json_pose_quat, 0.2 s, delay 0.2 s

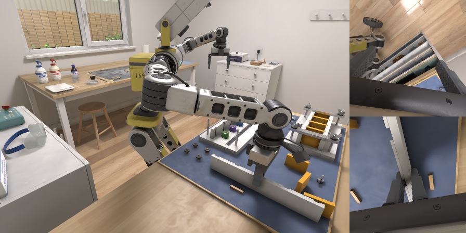R 395 -517 46, 0 0 -100, -56 -83 0, 13. L 330 350 200, 0 0 -100, 100 9 0, 110. Base. Camera 207 -981 452, -11 90 -42, 99 13 1
{"right": {"position": [0.395, -0.517, 0.046], "rotation": [0.002, 0.956, -0.293, 0.000], "gripper": 0.013}, "left": {"position": [0.330, 0.350, 0.200], "rotation": [0.001, -0.674, -0.739, 0.001], "gripper": 0.110}, "base": [0.000, 0.000, 0.000]}

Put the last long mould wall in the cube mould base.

{"right": {"position": [0.395, -0.516, 0.077], "rotation": [0.001, 0.957, -0.290, 0.002], "gripper": 0.000}}
